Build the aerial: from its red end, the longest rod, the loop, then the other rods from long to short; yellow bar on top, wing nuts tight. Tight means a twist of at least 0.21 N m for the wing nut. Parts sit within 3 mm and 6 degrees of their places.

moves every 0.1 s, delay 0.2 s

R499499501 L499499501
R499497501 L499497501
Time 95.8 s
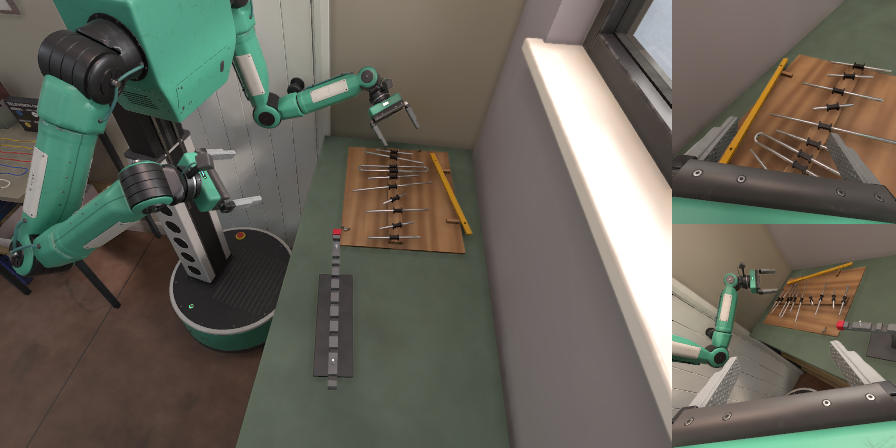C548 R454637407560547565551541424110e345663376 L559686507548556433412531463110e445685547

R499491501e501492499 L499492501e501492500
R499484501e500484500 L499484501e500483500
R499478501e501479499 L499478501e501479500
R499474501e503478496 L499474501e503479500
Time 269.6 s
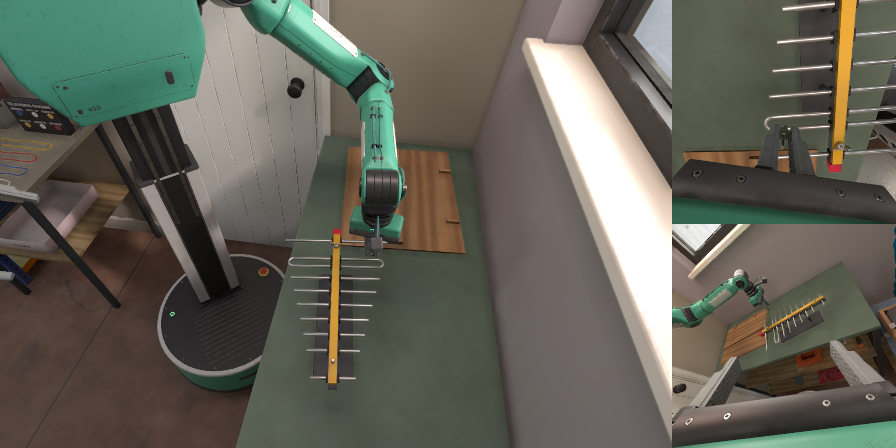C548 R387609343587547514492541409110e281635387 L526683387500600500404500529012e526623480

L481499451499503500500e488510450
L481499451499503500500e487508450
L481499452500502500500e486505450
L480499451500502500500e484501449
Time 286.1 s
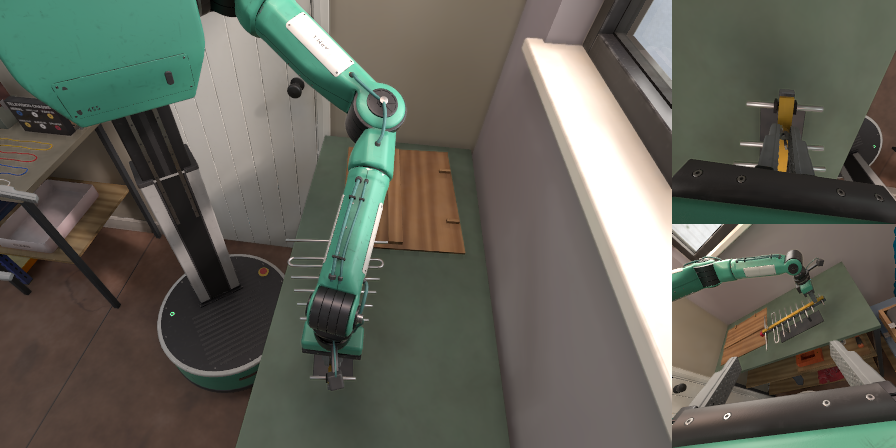C548 R387609343587547514492541409110e281635387 L502694326500600500401500514011e522601409

hold
L501499501500499500500
L500497501500494500500
L500495501500487500500
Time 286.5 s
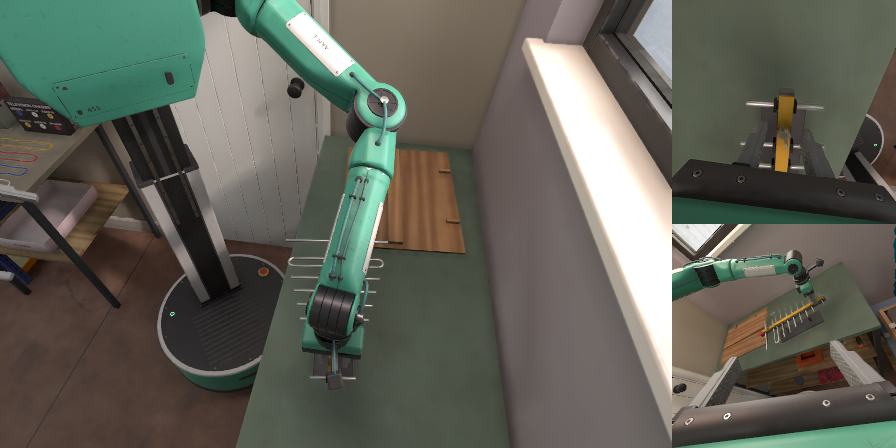C548 R387609343587547514492541409110e281635387 L502694326500600500401500514041e522601409

L500496501500471500500
L500498501500456500500
L500499502500449500500
L500499501500447500500e497505501
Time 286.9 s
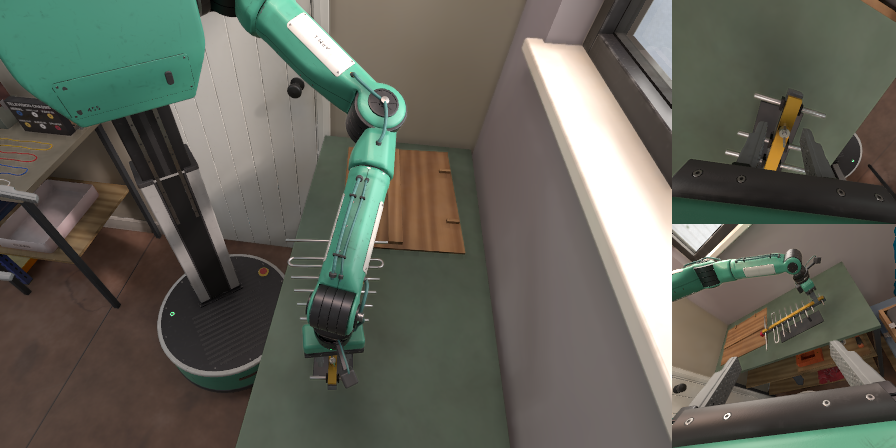C548 R387609343587547514492541409110e281635387 L502693326500600500400500490041e522601410

L500499501500448500500
L500499501500449500500
L499500502500448500500
L499499501500448500500e497506501
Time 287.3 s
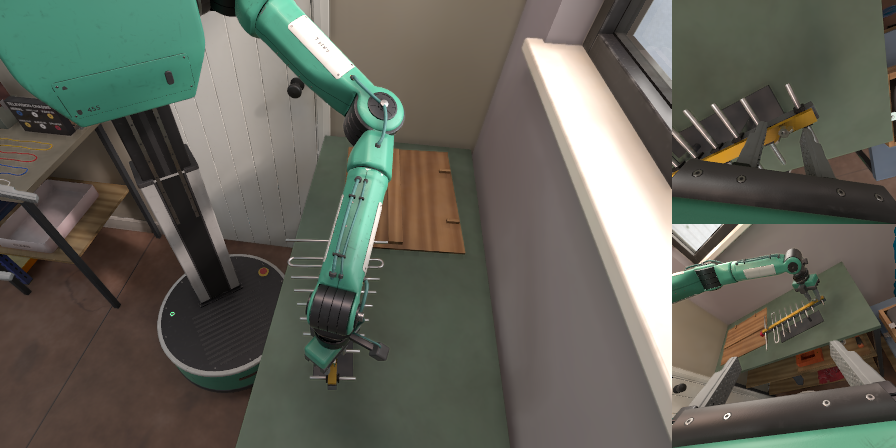C548 R387609343587547514492541409110e281635387 L502693326500600500444500417041e521604411

L500499501500448500500
L500499501500448500500
L500499502500448500500
L500499502500448500500e496506501
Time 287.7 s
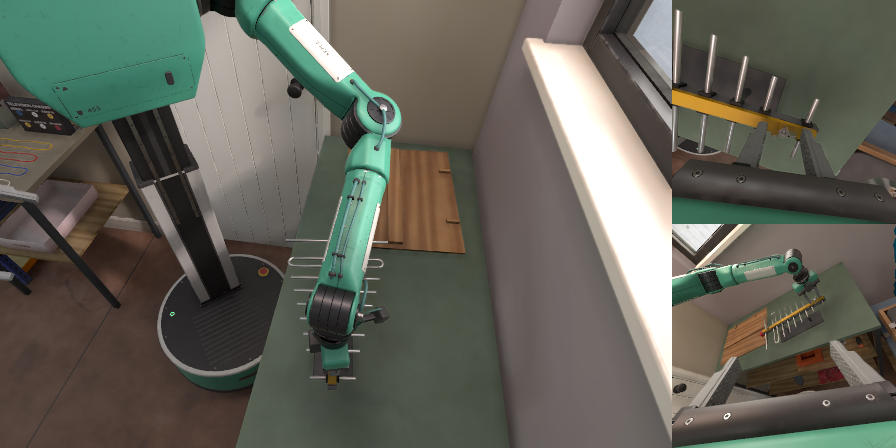C548 R387609343587547514492541409110e281636387 L502693326500600500520500402041e520607412

L500500501500448500500
L500499500499448500500
L499500501500448500500
L500499502500448500500e495507501
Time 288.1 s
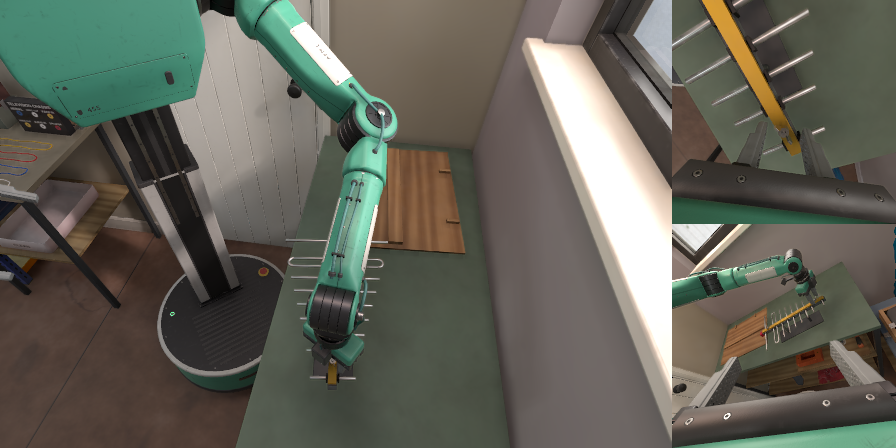C548 R387609343587547514492541409110e281635387 L502693326500600500584500446041e519610414

L500499502500447500500
L501499502500447500500
L500499501499448500500
L500500501499448500500e494508502
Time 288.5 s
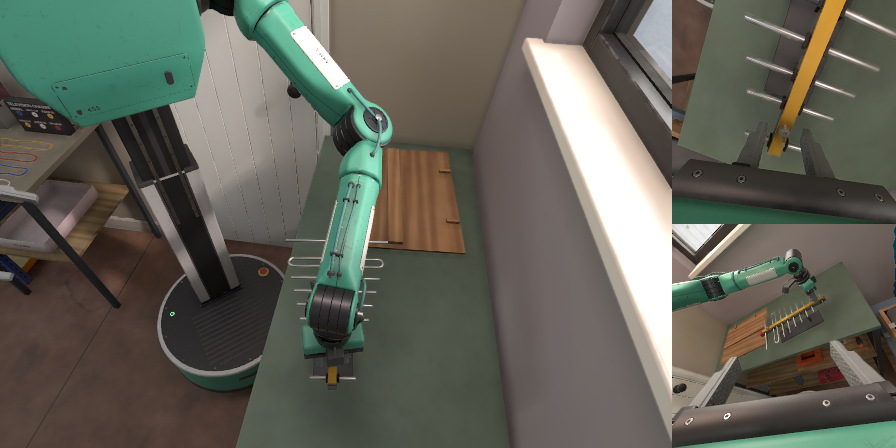C548 R387609343587547514492541409110e281635387 L502693326500600501597500523041e517614415

L500499501500448501500
L500499501500448501500
L499500501500448500500
L500499502500448500500e492509501
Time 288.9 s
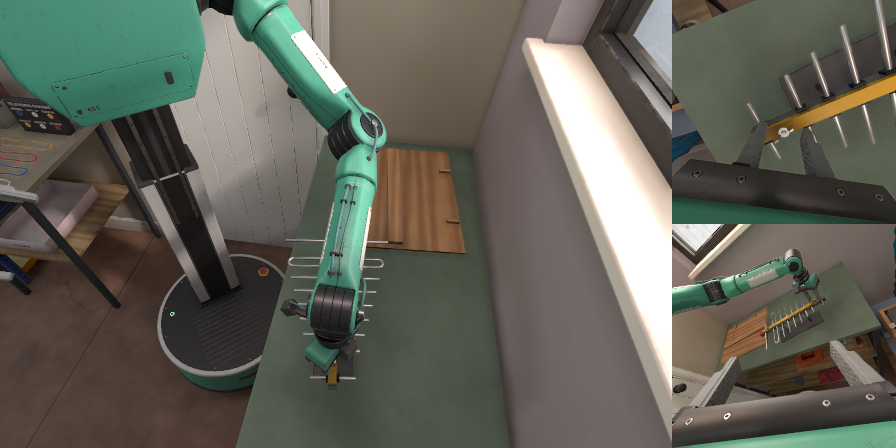C548 R387609343587547514492541409110e281635387 L502693326500600500560500580041e514618417

L500499501499448500500
L500499501499448500500
L500500501500448500500
L500499501500448500500e490509499
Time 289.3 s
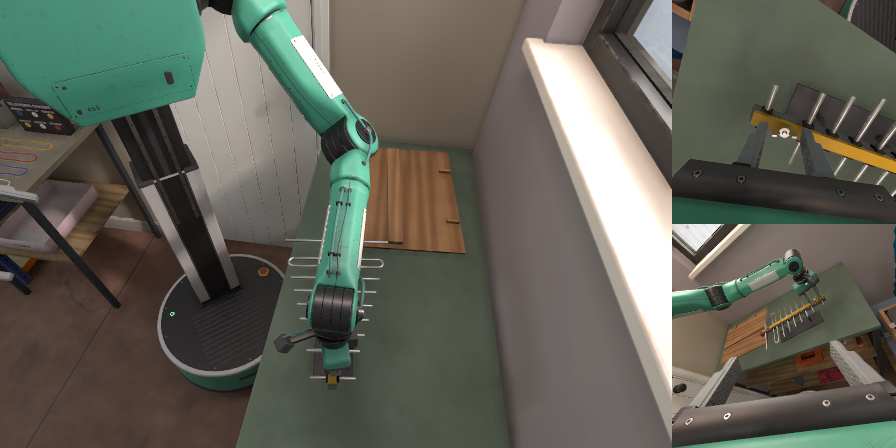C548 R387609343587547514492541409110e281635387 L502693326500600500475500597041e511623418

L500499501500448500500
L500499501500452500500
L500499502500470500500
L500499502499490500500
